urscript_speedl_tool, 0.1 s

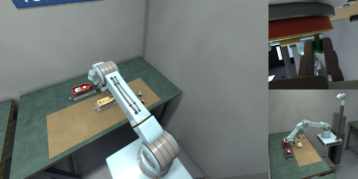R -180 652 528, 62 56 -55, 66 1 75, 14. Base. Camera 714, 0 74 67, 100 0 0

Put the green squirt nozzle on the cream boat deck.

speedl(in_tool([0.016, 0.003, 0.013, 0.00, 0.00, 0.00]), a=5)
rq_move(255)
set_base([0.000, 0.000, 0.00])
